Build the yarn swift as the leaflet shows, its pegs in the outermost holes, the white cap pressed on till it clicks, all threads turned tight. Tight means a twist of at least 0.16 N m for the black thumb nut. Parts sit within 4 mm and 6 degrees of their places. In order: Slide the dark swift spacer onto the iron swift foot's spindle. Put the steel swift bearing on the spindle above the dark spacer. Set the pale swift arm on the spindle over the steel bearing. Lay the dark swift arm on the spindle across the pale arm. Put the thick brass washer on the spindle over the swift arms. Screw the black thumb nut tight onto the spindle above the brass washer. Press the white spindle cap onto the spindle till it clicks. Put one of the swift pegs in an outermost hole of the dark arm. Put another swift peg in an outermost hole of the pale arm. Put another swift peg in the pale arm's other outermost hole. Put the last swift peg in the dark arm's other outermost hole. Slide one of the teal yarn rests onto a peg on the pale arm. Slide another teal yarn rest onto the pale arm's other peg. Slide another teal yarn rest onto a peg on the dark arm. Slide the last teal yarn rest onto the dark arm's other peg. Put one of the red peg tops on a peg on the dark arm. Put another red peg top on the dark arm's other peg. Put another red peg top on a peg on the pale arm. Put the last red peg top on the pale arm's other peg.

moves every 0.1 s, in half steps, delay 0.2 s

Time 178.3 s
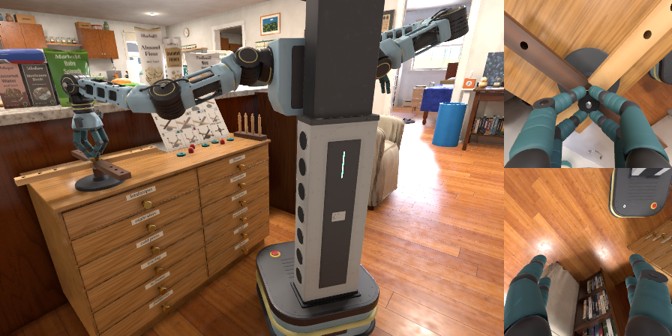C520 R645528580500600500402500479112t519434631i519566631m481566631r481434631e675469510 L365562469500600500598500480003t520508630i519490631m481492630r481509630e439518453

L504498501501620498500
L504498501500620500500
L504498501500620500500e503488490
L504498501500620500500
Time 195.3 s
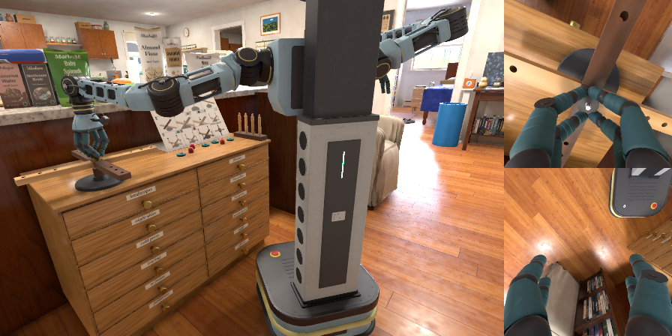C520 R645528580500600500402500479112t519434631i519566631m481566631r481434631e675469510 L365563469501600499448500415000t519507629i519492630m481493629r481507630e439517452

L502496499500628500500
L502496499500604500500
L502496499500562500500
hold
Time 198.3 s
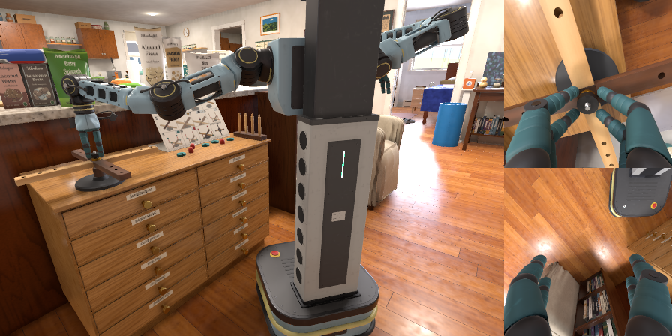C520 R645528580500600500402500479112t519434631i519566631m481566631r481434631e675469510 L365562469501600499566499425024t518520631i519480631m481480631r481520631e439521455

L502498499499378502500
L502500499498380501500
L501500498498378501500
L500500500500378500500
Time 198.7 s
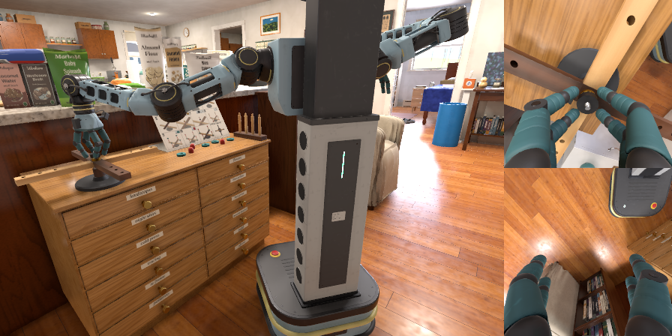C520 R645528580500600500402500479112t519434631i519566631m481566631r481434631e675469510 L365562469501600499600499491024t518520631i519480631m481480631r481520631e439522457

L502498501499378502500
L502498501499380502500
L502498499498380501500e499510512
L500500500498378499500
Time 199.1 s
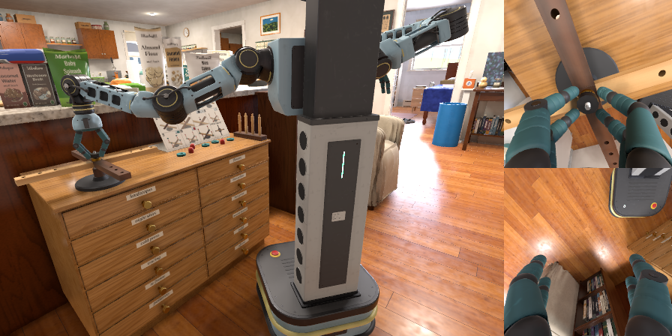C520 R645528580500600500402500479112t519434631i519566631m481566631r481434631e675469510 L365562469501600499578500563024t518520631i519480631m481480631r481520631e439525460

L502500501498378499500
L502498501499402502500
L502498499499442502500
hold
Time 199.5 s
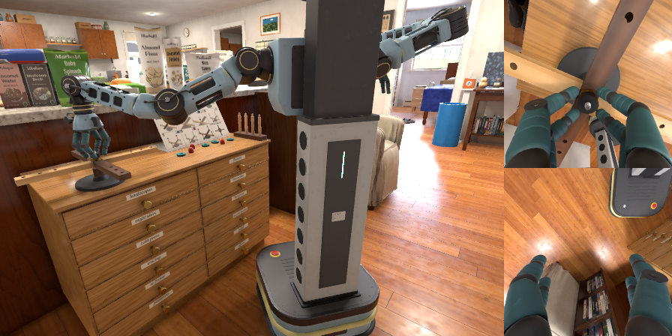C520 R645528580500600500402500479112t519434631i519566631m481566631r481434631e675469510 L365562469501600500516500599024t518520631i519480631m481480631r481520631e438527463

hold
hold
Lt500495500i500505500m500505500r500496500
hold
Lt500495500i500505500m500505500r500496500
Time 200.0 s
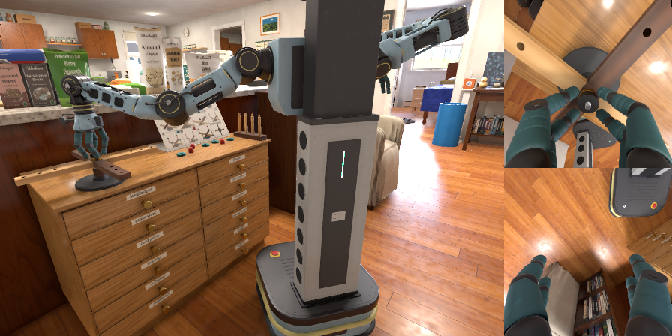C520 R645528580500600500402500479112t519434631i519566631m481566631r481434631e675469510 L366562469501600500506500600024t518520631i519480631m481480631r481520631e439527463

Lt500495500i500505500m500505500r500496500
Lt500495500i500505500m500505500r500496500
Lt500501500i500505500m500505500r500496500
Li500500499m500505500r500496500
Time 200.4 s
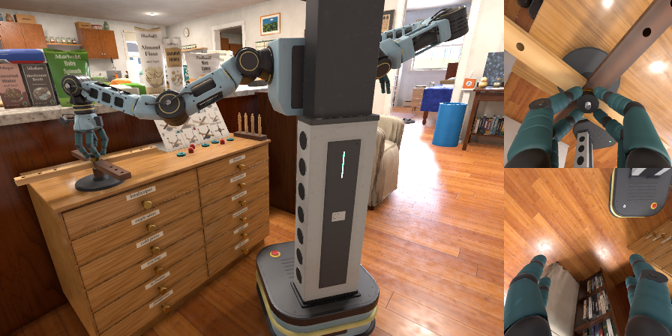C520 R645528580500600500402500479112t519434631i519566631m481566631r481434631e675469510 L366562469501600500506500600012t518514631i519486631m481486631r481515631e439527463

Li500499500m500499500r500496501
Lm500499500r500496501
Lt500499499i500501499m500502499r500499499
Lt500494498i500508497m500510496r500493496
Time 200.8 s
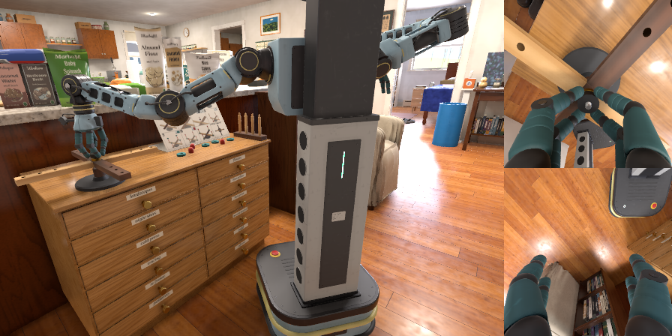C520 R645528580500600500402500479112t519434631i519566631m481566631r481434631e675469510 L366562469501600500506500600013t518516631i519486631m481487632r481510632e439527463

Lt500492497i500511496m500513495r500490495
L500498500500506500500t500492497i500513495m500513495r500489495
L500498500500542500500t500491497i500514494m500512495r500488494
L500498500500582500500t500491496i500515493r500487493
L500498500502610501500t500490496i500517492m500513494r500485492
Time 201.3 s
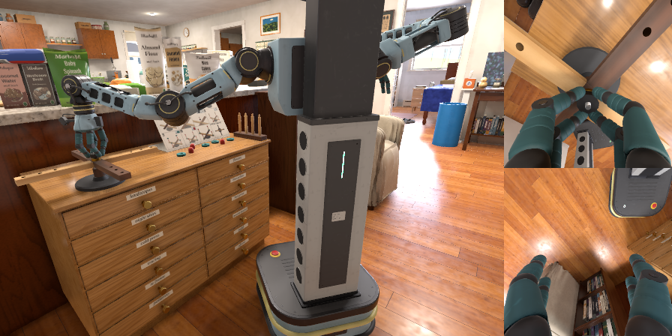C520 R645528580500600500402500479112t519434631i519566631m481566631r481434631e675469510 L366563469501600499509500600008t519513630i519489630m481493630r481508630e439527463

L501498498502620501500t500489495i500519490m500515492r500483491e502486476
L500496500502622501500t500488494i500521489m500517491r500482490
L500496500500622500500t500488495i500520490
L500496500502622499500m500518490
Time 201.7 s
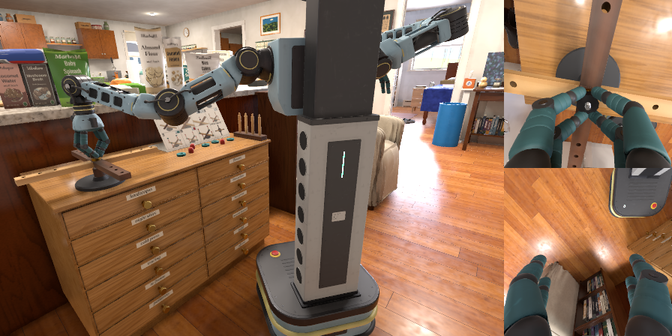C520 R645528580500600500402500479112t519434631i519566631m481566631r481434631e675469510 L365563469501600499569500573006t519512630i519490630m481494629r481507630e439525459

L502496501502622499500
L504496501502622499500
L504496501502622501500
L504496501500622500500
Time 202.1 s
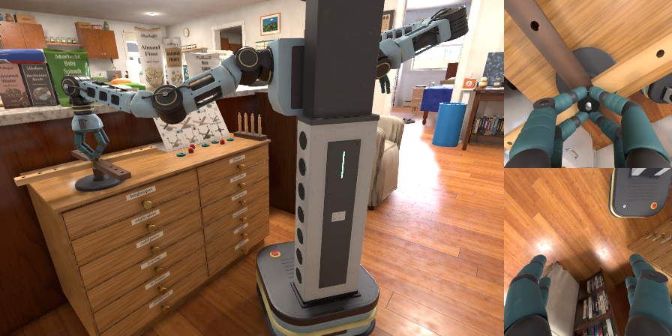C520 R645528580500600500402500479112t519434631i519566631m481566631r481434631e675469510 L365563469501600500600499504001t520508628i519491629m481495629r481507630e439523457

L504496501500622500500e500484485
L504496499501622498500
L504496499502622499500
L504496499502622499500
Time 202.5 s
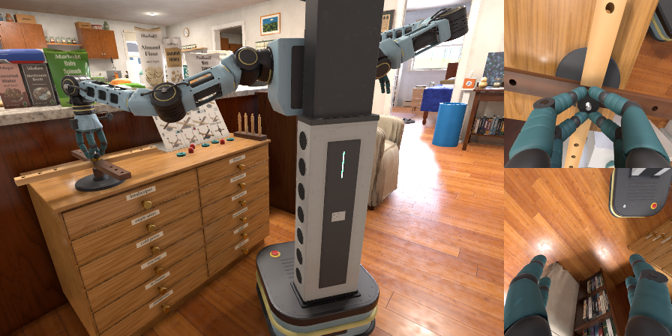C520 R645528580500600500402500479112t519434631i519566631m481566631r481434631e675469510 L365563469500600499575499434000t520508628i519491630m481495629r481507630e439520455

L504496499502622501500
L504496499500622500500
L504496499500620500500
L502496499501620498500
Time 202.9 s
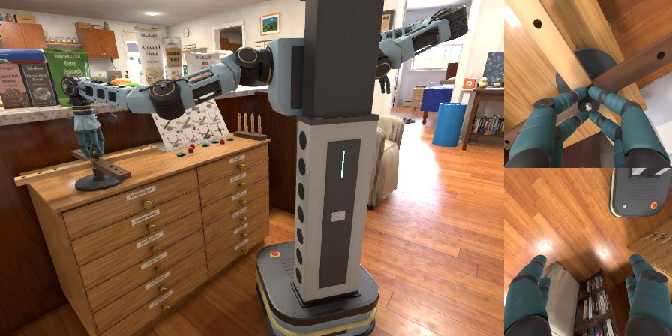C520 R645528580500600500402500479112t519434631i519566631m481566631r481434631e675469510 L365563469501600500508500400000t520508628i519491630m481495629r481507630e439519453

L502496499501622498500e498480493
L503496497500622500500
L503496497500622500500
L503496497500622500500
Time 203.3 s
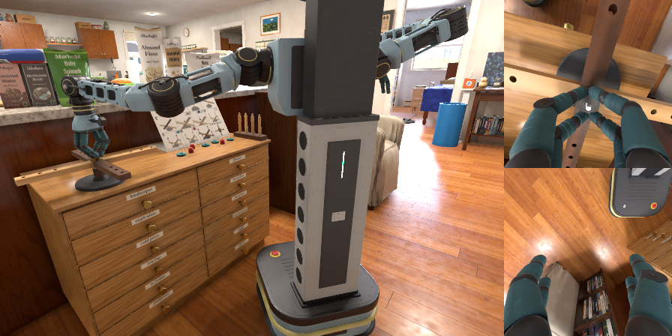C520 R645528580500600500402500479112t519434631i519566631m481566631r481434631e675469510 L365563469501600500437501423000t520508628i519491630m481495629r481507630e439516452

L502496499500614500500
L501496498500580500500
hold
hold
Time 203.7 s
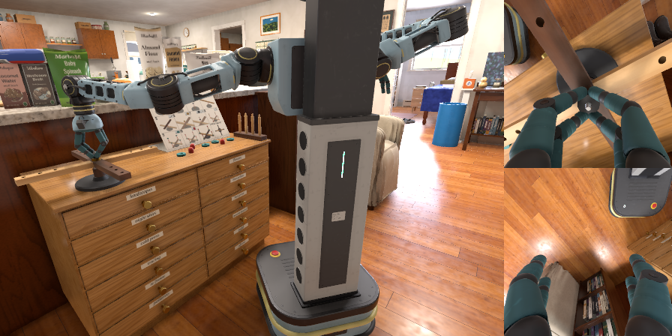C520 R645528580500600500402500479112t519434631i519566631m481566631r481434631e675469510 L365563469501600500401501485000t520508628i519491630m481495629r481507630e439515451

hold
hold
L502498499500500500500
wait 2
L501498498
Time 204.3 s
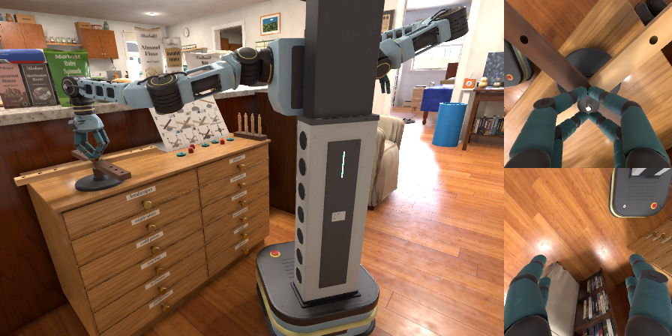C520 R645528580500600500402500479112t519434631i519566631m481566631r481434631e675469510 L365563469501600500400501495000t520508628i519491630m481495629r481507630e439515451

Lt499493497i500516491m500516491r500483491
Lt499499499i500508496m500506496r500493496
Lt499508502i500495500m500492500r500506500
Lt499512503i500489502m500486502r500512502
Lt499512502i500488501m500485502r500513502
Lt499509501i500489501m500486502r500512501
Lt500502500i500496500m500494501r500505500
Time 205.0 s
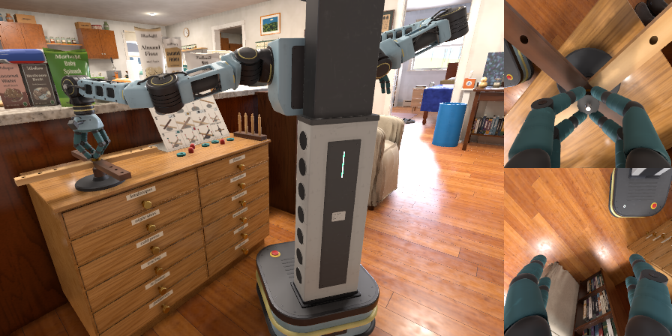C520 R645528580500600500402500479112t519434631i519566631m481566631r481434631e675469510 L365563469501600500400501495016t519517631i519485631m481487630r481514630e439515451

Lt500499500m500499500r500501500
L502498501500482500500i500502500m500502500r500499500
L502498499500442500500
L501496498499404502500i500501500
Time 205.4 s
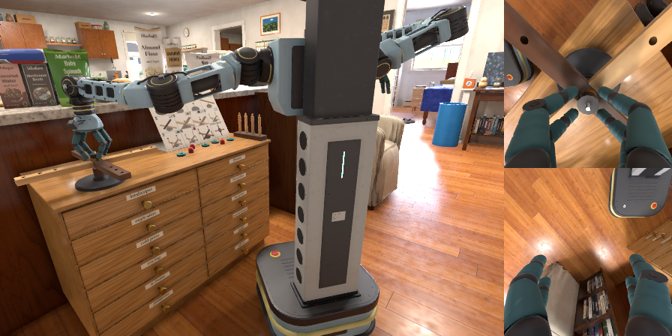C520 R645528580500600500402500479112t519434631i519566631m481566631r481434631e675469510 L365563469501600500400501494026t519521631i519478631m481478631r481521631e439515451

L501496498498380501500
L500498500498374499500
L502500501500372500500
L502500501500374500500e501508504
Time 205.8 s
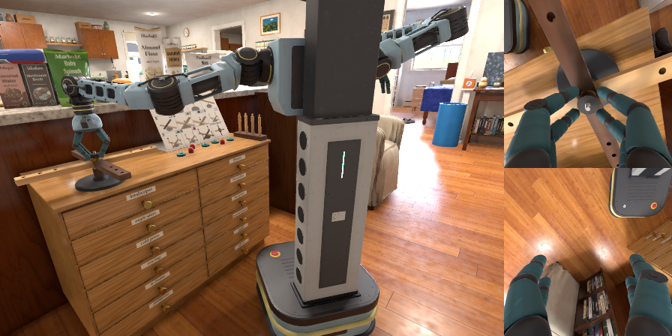C520 R645528580500600500402500479112t519434631i519566631m481566631r481434631e675469510 L365563469501600499420500440024t519520631i519480631m481480631r481521631e439517452

L502498499498374501500
L501498498498374499500
L500498500498372499500
L502500501500372500500
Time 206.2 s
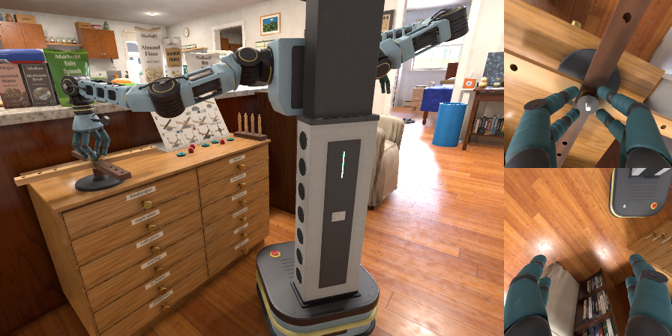C520 R645528580500600500402500479112t519434631i519566631m481566631r481434631e675469510 L365563469501600499487499401024t519520631i519480631m481480631r481520631e439518454

L502500501498374501500
L502500499498374501500
L501498498498374501500e500508508
L501498498499372502500
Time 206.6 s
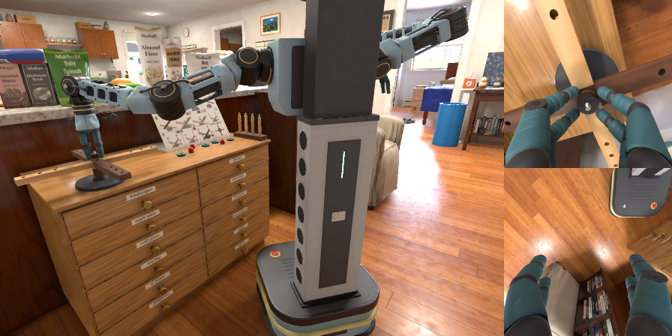C520 R645528580500600500402500479112t519434631i519566631m481566631r481434631e675469510 L365563469501600499562498422024t519520631i519480631m481480631r481520631e439521456

L500498500499372502500
L502500501500374500500
L502500501498374499500
L502500499498374501500
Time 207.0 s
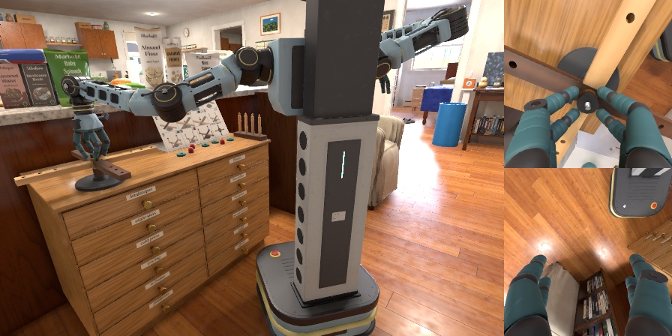C520 R645528580500600500402500479112t519434631i519566631m481566631r481434631e675469510 L365563469501600499600499491024t519520631i519480631m481480631r481520631e439523458

L502498499498372501500e499512510
L502498501499372502500
L500498500499374502500
L500500500498374501500
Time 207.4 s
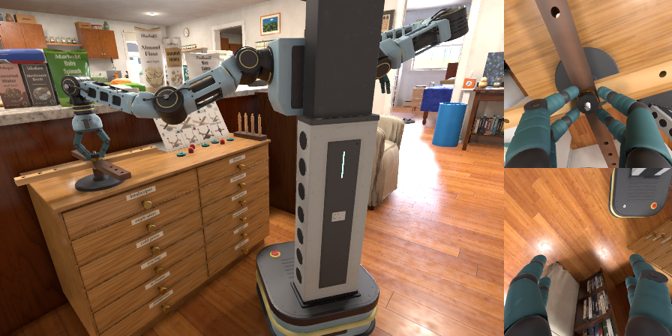C520 R645528580500600500402500479112t519434631i519566631m481566631r481434631e675469510 L365563469502600499576499565024t519520631i519480631m481480631r481520631e439525460

L502500501498374499500
L502498501498390499500
L502498499498430499500
hold
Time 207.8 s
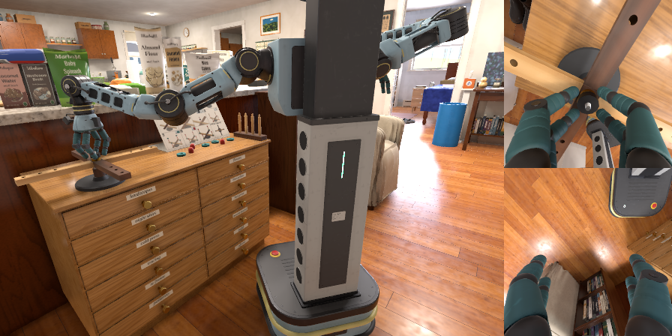C520 R645528580500600500402500479112t519434631i519566631m481566631r481434631e675469510 L365563469501600500507500600024t519520631i519480631m481480631r481520631e438528464

hold
hold
Lt500497500i500503500m500504500r500497500
Lt500495500i500505500m500505500r500495500
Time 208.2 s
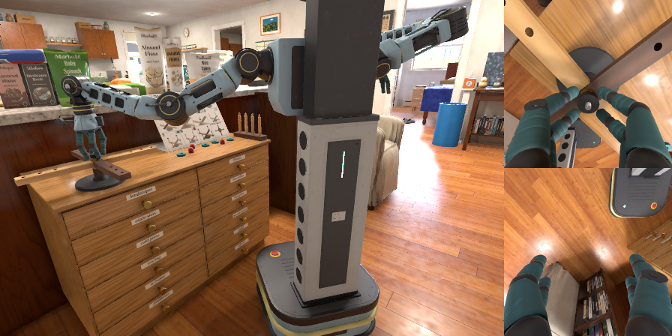C520 R645528580500600500402500479112t519434631i519566631m481566631r481434631e675469510 L366563469502600499486501599024t519520631i519480631m481480631r481520631e438528465

Lm500505500
Lt500495500i500505500m500505500r500495500
Lt500495500i500505500m500505500r500495500
Lt499500500i500505500m500505500
Lt500501500i500505500m500505500r500495500
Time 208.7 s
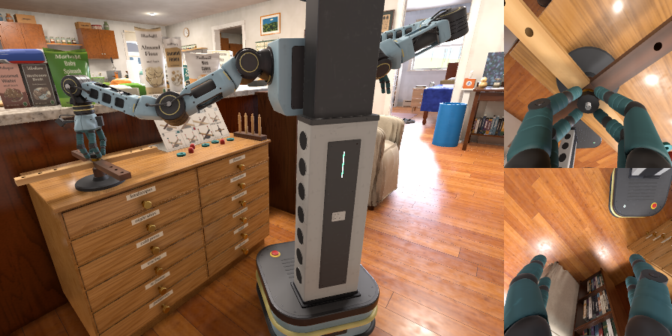C520 R645528580500600500402500479112t519434631i519566631m481566631r481434631e675469510 L365563469502600499486501599013t519515631i519485631m481486631r481515631e438528465

Li500506500m500505500r500495500
Li500506500m500506500r500495500
Li500507500m500506500r500494500
Li500507499r500494500
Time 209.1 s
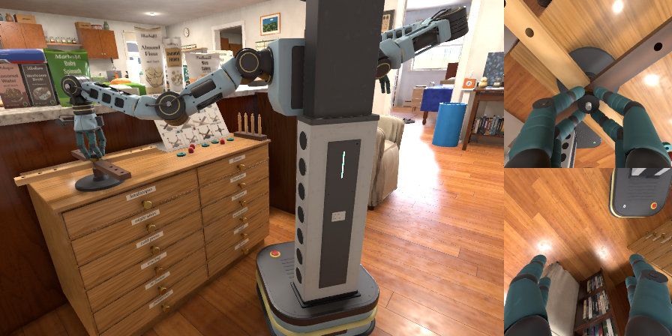C520 R645528580500600500402500479112t519434631i519566631m481566631r481434631e675469510 L365563469502600499486501599011t519515631i519488632m481491632r481511632e438528465

Lt500494498i500510495m500508496r500492496
Lt500488495i500519490m500517491r500483491
Lt500483493i500526485m500524486r500476486
L499498502502502501500
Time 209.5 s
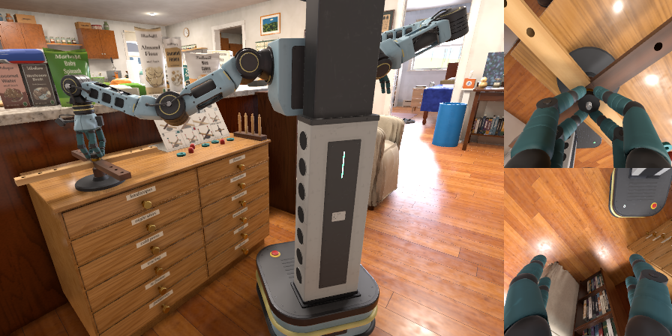C520 R645528580500600500402500479112t519434631i519566631m481566631r481434631e675469510 L365563468502600499486501599005t519512630i519491632m481494631r481508631e438528465

L499498502502536501500t499488495
L499498502502580501500e503490482
L499498502502612501500
L502498501502624501500
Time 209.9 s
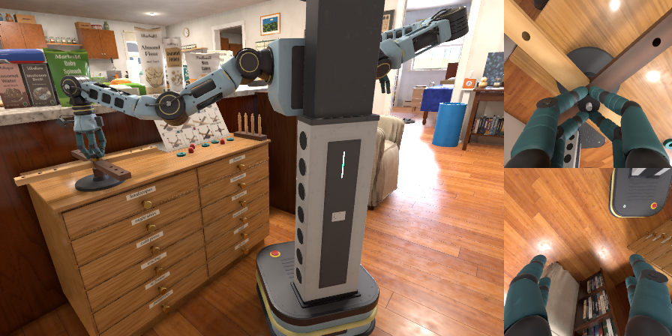C520 R645528580500600500402500479112t519434631i519566631m481566631r481434631e675469510 L365563468502600500506500600000t519509629i519492631m481496631r481507631e438527464

L502496501504626499500
L501498502504628499500
L501498502502628499500
L504496501502628499500
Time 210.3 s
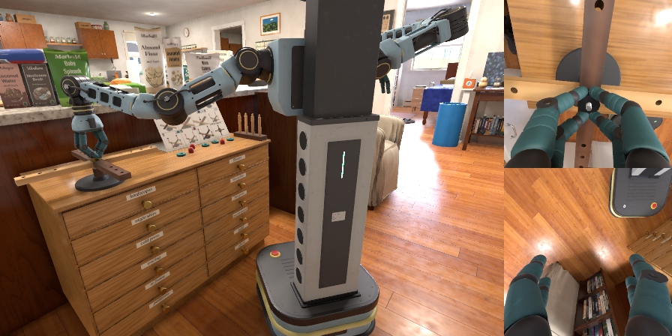C520 R645528580500600500402500479112t519434631i519566631m481566631r481434631e675469510 L365563468502600500575499566000t519509629i519492631m481496631r481507631e438525461

L504496501502628499500
L504496501502628499500e501482482
L504496501502628499500
L504496501502628499500
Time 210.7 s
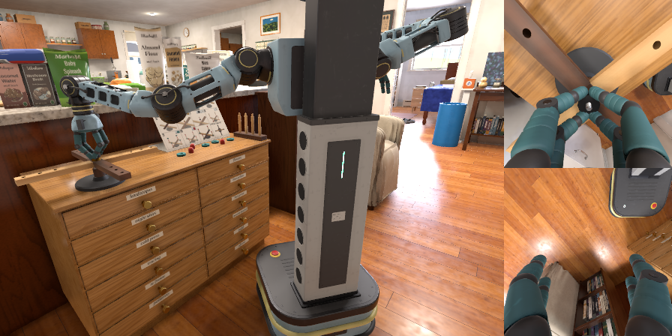C520 R645528580500600500402500479112t519434631i519566631m481566631r481434631e675469510 L365563469502600499600498492000t519509629i519492631m481496631r481507631e438523458

L504496501502628499500
L504496499502626499500
L504496499502626499500
L504496499502628499500
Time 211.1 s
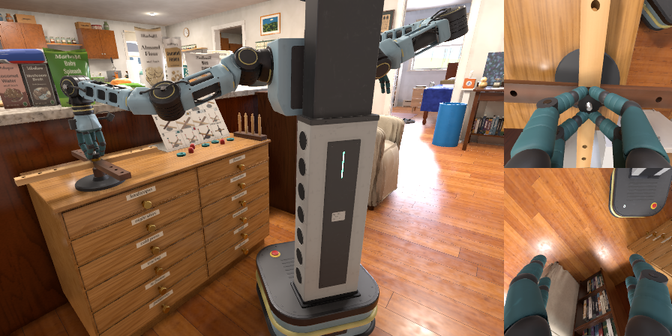C520 R645528580500600500402500479112t519434631i519566631m481566631r481434631e675469510 L365563469502600499564498423000t519509629i519492631m481496631r481507631e438520456

L504496499502628499500
L505496497502628499500
L505496497502628499500e499484489
L503496497501628498500
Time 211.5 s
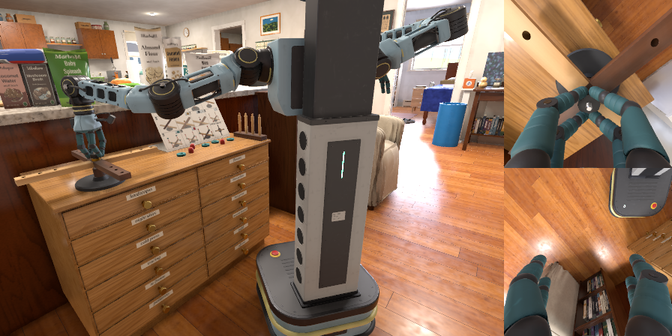C520 R645528580500600500402500479112t519434631i519566631m481566631r481434631e675469510 L365563469502600499489499401000t519509629i519492631m481496631r481507631e439519454

L503496497501628498500
L503496497501626498500
L501496496502626499500
L501496496502624501500
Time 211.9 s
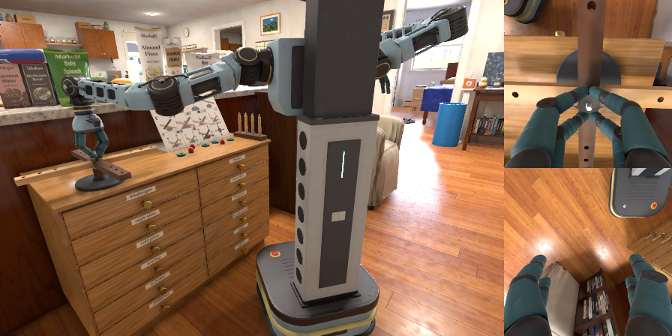C520 R645528580500600500402500479112t519434631i519566631m481566631r481434631e675469510 L365563469502600499421501438000t519509629i519492631m481496631r481507631e439516453

L501496496502592501500
L501496496500550500500
hold
hold
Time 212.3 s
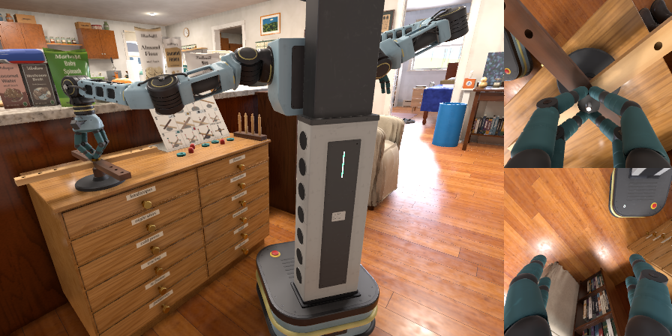C520 R645528580500600500402500479112t519434631i519566631m481566631r481434631e675469510 L366563469502600500400502493000t519509629i519492631m481496631r481507631e439515452

hold
L502498499500500500500
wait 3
L502498499500500500500
hold
Lm500520488r500479488
Lm500519488r500480488
hold
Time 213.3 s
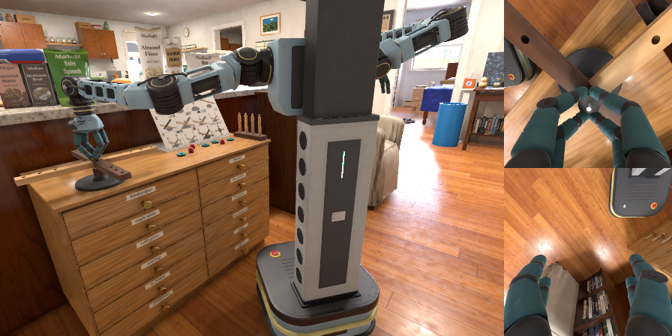C520 R645528580500600500402500479112t519434631i519566631m481566631r481434631e675469510 L366563469502600500400502495000t519509629i519493631m481497630r481507630e439515452

Lt499491495i500521488m500516489r500483489
Lt499498498i500509494m500503495r500495495
Lt499507501i500494499m500487500r500510500
Lt499510502i500488500m500481502r500516501
Lt499510502i500487500m500481502
Lt499508501i500489500m500488501r500512501
Lt500503500i500496500m500497500r500503500
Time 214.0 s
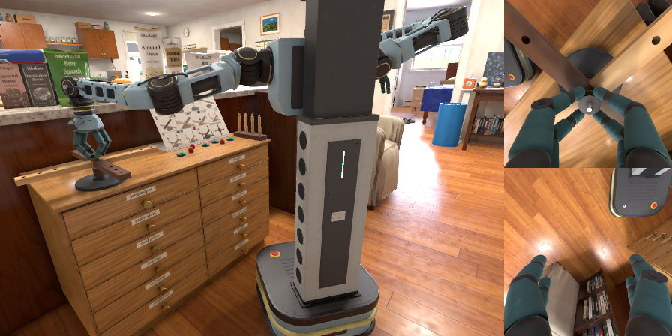C520 R645528580500600500402500479112t519434631i519566631m481566631r481434631e675469510 L366563469502600500400502495019t519518631i519483631m481481631r481520631e439515452

Lt501500500m500501500r500499500
L500498500498478501500t500499500m500502500
L498498499498436501500t500499500r500498500
L499498498498400501500m500501500r500498500
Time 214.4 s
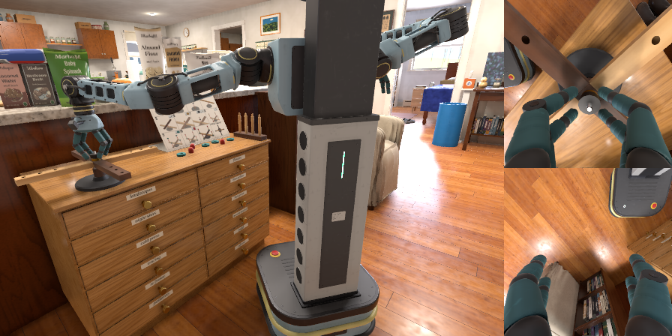C520 R645528580500600500402500479112t519434631i519566631m481566631r481434631e675469510 L366563469502600499400502492026t519521631i519479631m481478631r481522631e439515452

L501498498498380501500m500501500
L502498499496374501500m500501500
L502498501496374501500m500501500r500499500
L500498500498374501500e496504507
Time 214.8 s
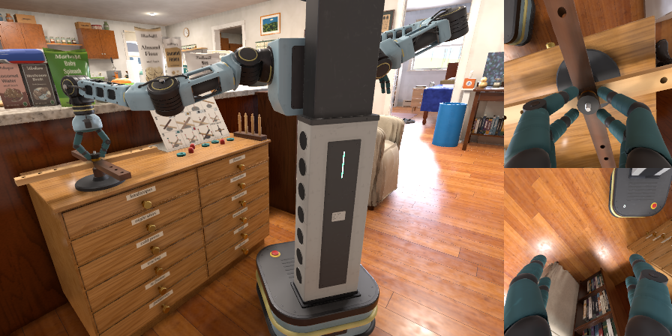C520 R645528580500600500402500479112t519434631i519566631m481566631r481434631e675469510 L366563469502600499428500431025t519520631i519479631m481479631r481521631e439517453

L500498500498372499500
L500498500498372499500
L502500501498374501500
L502500499498374501500
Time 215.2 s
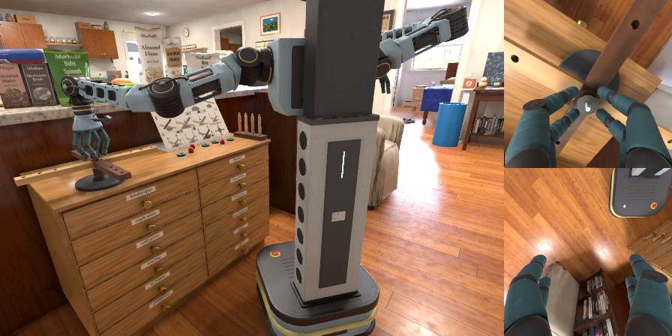C520 R645528580500600500402500479112t519434631i519566631m481566631r481434631e675469510 L365563469503600499500499400025t519520631i519479631m481480631r481520631e438518455

L502500499498374501500
L501498498498372501500
L501500498498372501500
L502500499498374501500e498510508
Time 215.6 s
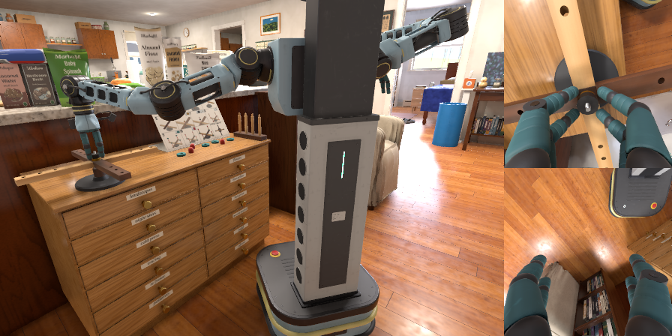C520 R645528580500600500402500479112t519434631i519566631m481566631r481434631e675469510 L365563469503600499571497430025t519520631i519479631m481480631r481520631e438521457

L502500501498374499500
L502498501498374501500
L500498500498372501500
L502498499498372501500
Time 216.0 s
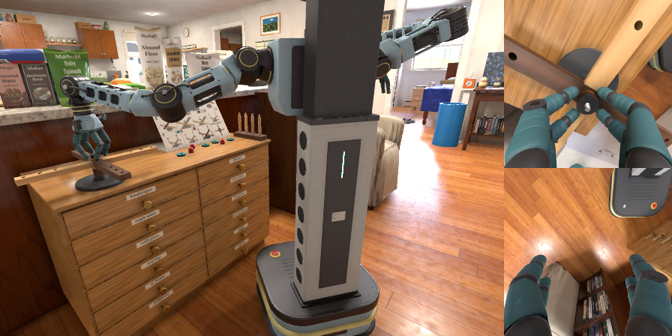C520 R645528580500600500402500479112t519434631i519566631m481566631r481434631e675469510 L365563469503600500600497502025t519520631i519479631m481480631r481520631e438523459

L502498499498374501500
L502500501498374501500
L502500501496374501500e500512515
L500498500498394501500
